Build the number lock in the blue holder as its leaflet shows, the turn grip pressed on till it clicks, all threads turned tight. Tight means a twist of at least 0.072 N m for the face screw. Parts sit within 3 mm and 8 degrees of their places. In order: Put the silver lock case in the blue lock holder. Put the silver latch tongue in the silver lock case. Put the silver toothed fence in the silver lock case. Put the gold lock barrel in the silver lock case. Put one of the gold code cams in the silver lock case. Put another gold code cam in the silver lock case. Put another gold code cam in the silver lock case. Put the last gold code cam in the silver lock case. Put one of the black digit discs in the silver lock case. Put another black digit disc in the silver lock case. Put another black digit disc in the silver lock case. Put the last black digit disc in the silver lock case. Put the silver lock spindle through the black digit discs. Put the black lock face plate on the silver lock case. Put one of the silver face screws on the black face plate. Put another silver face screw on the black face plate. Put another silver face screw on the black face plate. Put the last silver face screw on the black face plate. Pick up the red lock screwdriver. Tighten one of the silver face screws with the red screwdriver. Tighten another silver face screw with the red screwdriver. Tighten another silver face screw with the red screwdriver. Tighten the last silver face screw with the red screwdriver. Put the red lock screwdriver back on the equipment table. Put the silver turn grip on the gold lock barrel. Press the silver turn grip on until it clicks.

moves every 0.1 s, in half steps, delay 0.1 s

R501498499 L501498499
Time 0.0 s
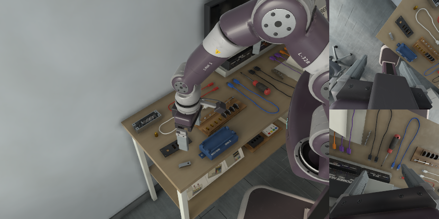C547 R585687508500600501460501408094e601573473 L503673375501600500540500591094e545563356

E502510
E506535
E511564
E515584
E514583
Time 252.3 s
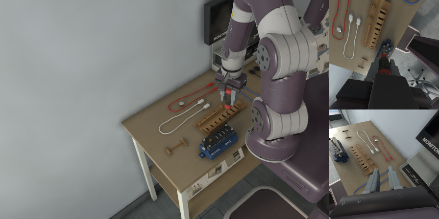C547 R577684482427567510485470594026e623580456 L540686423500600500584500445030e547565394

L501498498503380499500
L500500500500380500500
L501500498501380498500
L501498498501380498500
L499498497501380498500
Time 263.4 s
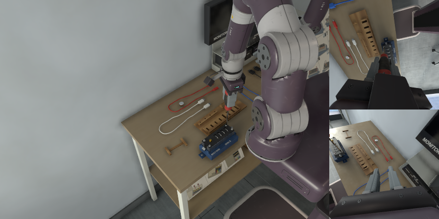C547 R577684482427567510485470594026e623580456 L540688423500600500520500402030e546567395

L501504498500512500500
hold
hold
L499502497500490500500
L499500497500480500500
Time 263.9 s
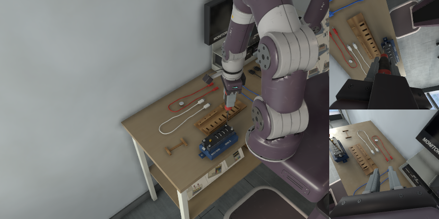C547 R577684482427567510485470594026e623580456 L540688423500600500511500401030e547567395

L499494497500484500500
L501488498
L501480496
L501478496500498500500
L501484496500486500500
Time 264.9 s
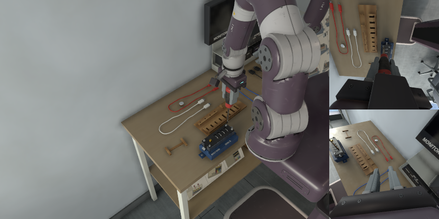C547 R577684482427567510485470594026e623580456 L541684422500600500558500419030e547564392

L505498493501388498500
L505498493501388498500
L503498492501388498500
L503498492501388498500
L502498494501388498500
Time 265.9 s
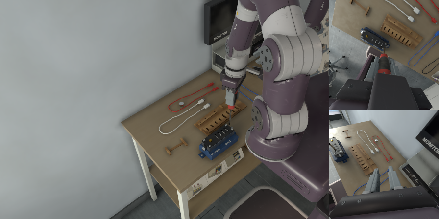C547 R577684482427567510485470594026e623580456 L543684420500600500545500589030e548563390

L502498494500388500500
L500498494500386500500
L502498494502388501500
L503500492503390499500
L503498492501394498500
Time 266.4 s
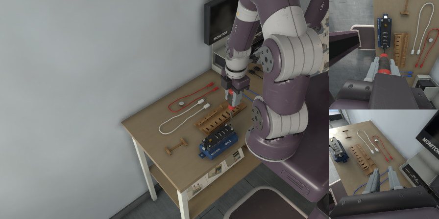C547 R577684482427567510485470594026e623580456 L543684419500600500445500584030e549563389

L503498492500402500500
L505500491500430500500
L508502490500458500500
L505504491500480500500
L502504494
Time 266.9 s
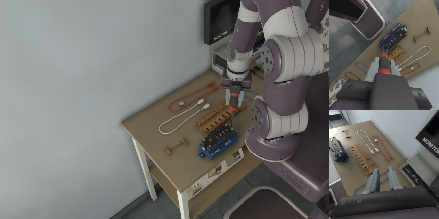C547 R577684482427567510485470594026e623580456 L544684417500600500403500525030e549563389

L501502496
hold
hold
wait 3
L499504497500548500500
L499506497500598500500
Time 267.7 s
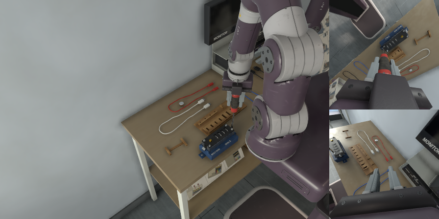C547 R577684482427567510485470594026e623580456 L544685417500600500402500522030e549563389

L501508498500618500500
L501506498500620500500
L501504498500620500500
L501502498500618500500
L503502499499620502500
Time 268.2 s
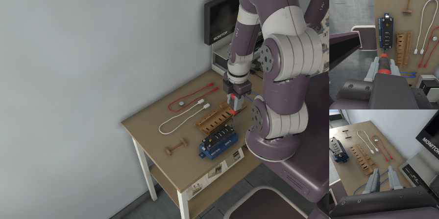C547 R577684482427567510485470594026e623580456 L544687417500600500467500594030e549564391

L501502498499620502500
L501502498500620500500
L501502498500620500500
L501502496499620502500
L501502496501620503500
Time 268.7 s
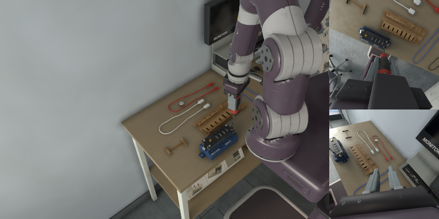C547 R577684482427567510485470594026e623580456 L545687417500600500570500571030e549565391

L499502496500620500500
L499500496500620500500
L499500496499620502500
L501500496499620502500
L499500496499620502500
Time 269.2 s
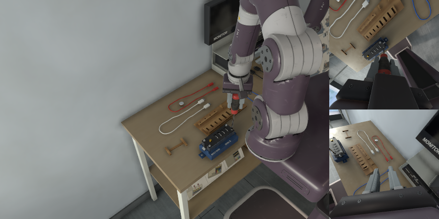C547 R577684482427567510485470594026e623580456 L545687417501600500595499469030e549565391

L499500496501620503500
L499500497502620501500
L499500497499620502500
L499500497499620502500
L499498497501612503500
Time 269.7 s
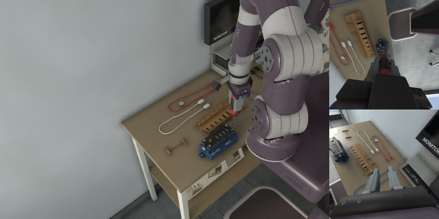C547 R577684482427567510485470594026e623580456 L545687416501600500514500401030e549565391

L499492497502570501500
L499486497500518500500
L499488497500454500500
L501494498500406500500
L503498499501384498500
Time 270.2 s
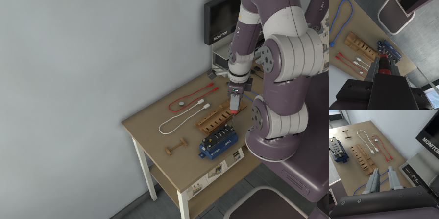C547 R577684482427567510485470594026e623580456 L545686416500600500475500403030e549564390

L502498501501380498500
L500498500500380500500
L500498500500382500500
L501498498501380498500
L501498498501380498500
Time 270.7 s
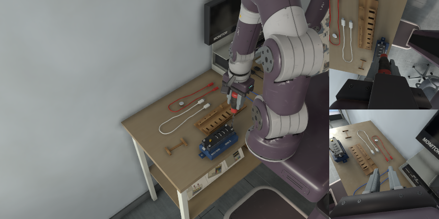C547 R577684482427567510485470594026e623580456 L545686417500600500575500434030e550564390

L501498498501380498500
L500498500501380498500
L498498499500380500500
L499498497500380500500
L499498497501380498500
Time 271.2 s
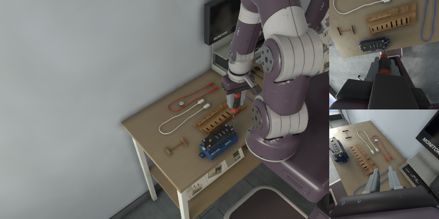C547 R577684482427567510485470594026e623580456 L545686417500600500593500537030e550564390

L499498497501380498500
L499498497501380498500
L499500497501380498500
L499500497500380500500
L499498496500380500500
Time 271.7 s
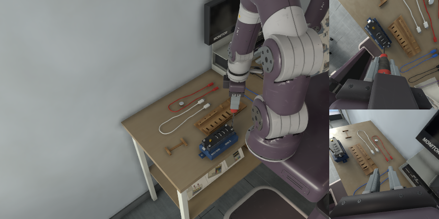C547 R577684482427567510485470594026e623580456 L544686417501600500508500600030e549564390

L501498496500380500500
L501498496501380498500
L501500496501380498500
L499502496500390500500
L499508497500430500500
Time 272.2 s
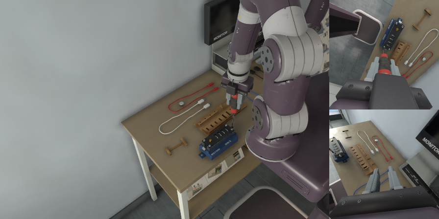C547 R577684482427567510485470594026e623580456 L545686417501600500414501551030e549564390

L501510498502474501500
L501506498
L501500498500500500500
hold
hold
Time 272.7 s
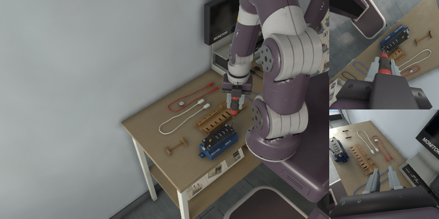C547 R577684482427567510485470594026e623580456 L544687417500600500402500522030e549565391

L501500498500550500500
L501500498500600500500
L501500498500618500500
L501500498500618500500
L501500498500620500500
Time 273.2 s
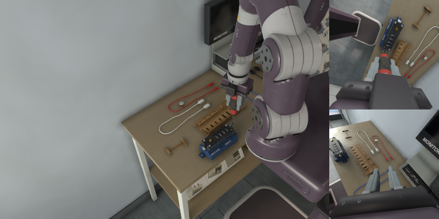C547 R577684482427567510485470594026e623580456 L544687417500600500430500571030e549565392

L501500498500620500500
L501500498500620500500
L501500496499618502500
L501500496499620502500
L501500496500620500500
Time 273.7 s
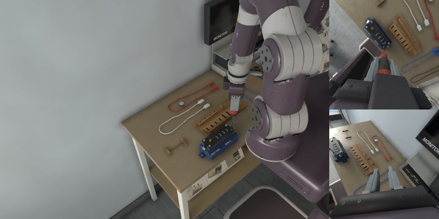C547 R577684482427567510485470594026e623580456 L545688417500600500533500594030e549565391

L501500498500620500500
L501500498499620502500
L501500496499620502500
L499500496499620502500
L499500496499620502500
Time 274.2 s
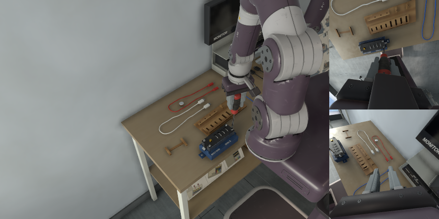C547 R577684482427567510485470594026e623580456 L545688417500600500599500512030e549565391

L499500497499620502500
L499500497499620502500
L499500497500620500500
L499500496502620501500
L499500496502620501500
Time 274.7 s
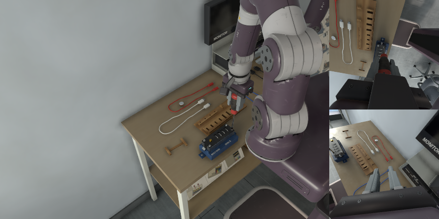C547 R577684482427567510485470594026e623580456 L545688417501600500555499417030e549565392

L499500497501620503500
L499500497499610502500
L499494497499570502500
L499486497500518500500
L499486497500454500500
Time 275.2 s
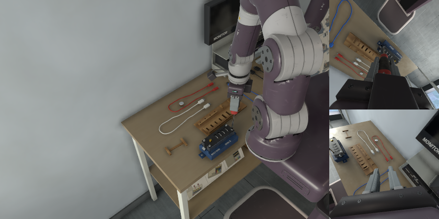C547 R577684482427567510485470594026e623580456 L545687416500600500463500407030e549565391

L501494498500406500500
L503498499501384498500
L501498498501382498500
L501498498500380500500
L500498500500380500500
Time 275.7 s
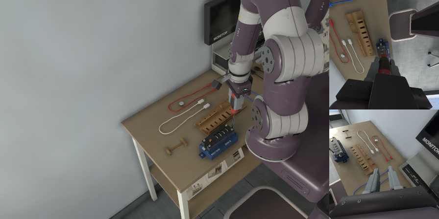C547 R577684482427567510485470594026e623580456 L545686416501600500539500408030e549564390

L500498500501380498500
L501498498501380498500
L501500498500380500500
L501500498500380500500
L500498500501380498500
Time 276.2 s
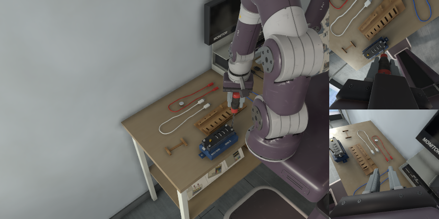C547 R577684482427567510485470594026e623580456 L545686417500600500600500494030e550564390

L498498499501380498500
L499498497501380498500
L499498497501380498500
L499498497500382500500
L499498497500380500500
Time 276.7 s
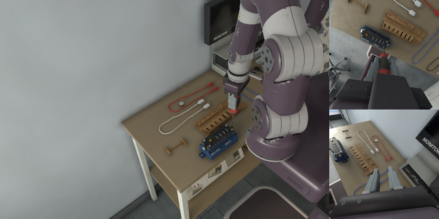C547 R577684482427567510485470594026e623580456 L545686417500600500550500587030e549564390

L501498496501380498500
L501498496501380498500
L499498497500380500500
L499498497500380500500
L501500496500380500500
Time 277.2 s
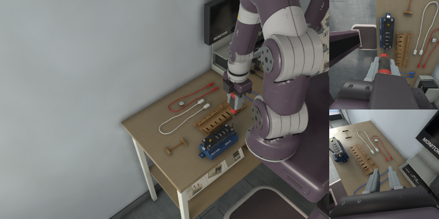C547 R577684482427567510485470594026e623580456 L544686417501600500444500583030e549564390

L501504496500388500500
L499508497500430500500
L499510497502474501500
hold
hold
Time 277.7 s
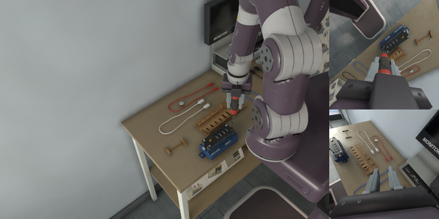C547 R577684482427567510485470594026e623580456 L544688417501600500402501522030e549565392

hold
hold
L501500498500550500500
L501500498499600502500
L501500498499620502500
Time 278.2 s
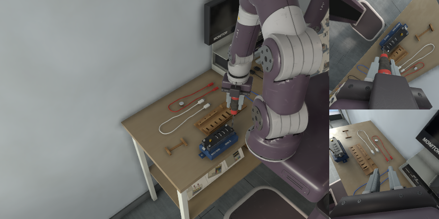C547 R577684482427567510485470594026e623580456 L545688417500600500411500545030e549565391

L501500498500618500500
L499500497500618500500
L499500497500620500500
L501500498499620502500
L501502498499620502500
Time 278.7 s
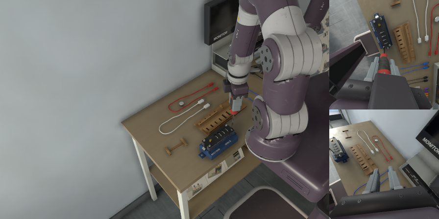C547 R577684482427567510485470594026e623580456 L545688417501600501500499600030e549565391

L501502498499620502500
L499502497499620502500
L499502496499620502500
L499502496499620502500
L499502496499620502500
